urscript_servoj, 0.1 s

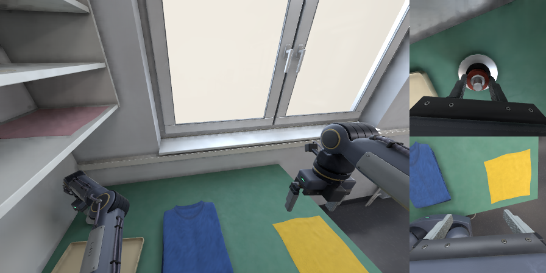R joints 0 -8 3 95 -20 94 2, 325 -304 392, 0 0 -100, 0 -100 0, 110. L joints 17 78 -90 39 71 82 18, 546 576 50, 0 0 -100, 97 -26 0, 45. Torso joints 529. Base. Camera 64 0 769, 87 -1 -49, -1 -100 0
servoj([-0.0003, -0.1444, 0.0559, 1.6640, -0.3414, 1.6378, 0.0353]) # right
rq_move(0) # right
servoj([0.2948, 1.3542, -1.5626, 0.6851, 1.2321, 1.4394, 0.3165]) # left
rq_move(151) # left
set_torso([0.529])
set_base([0.000, 0.000, 0.0000])

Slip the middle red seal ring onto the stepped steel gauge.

servoj([0.2907, 1.3555, -1.5579, 0.6965, 1.2370, 1.4274, 0.3094]) # left
rq_move(156) # left
set_base([0.000, 0.000, -0.0001])
